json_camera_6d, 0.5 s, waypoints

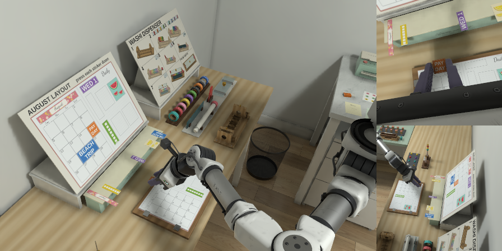R -108 172 1044, -64 36 68, 43 -56 71, 26. Camera 908, 7 -76 -65
{"arm": {"position": [-0.108, 0.172, 1.044], "rotation": [-0.637, -0.744, -0.202, 0.431, -0.561, 0.707], "gripper": 0.026}}

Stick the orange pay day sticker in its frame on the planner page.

{"arm": {"position": [-0.027, 0.210, 1.068], "rotation": [-0.670, -0.723, -0.166, 0.430, -0.561, 0.707], "gripper": 0.023}}
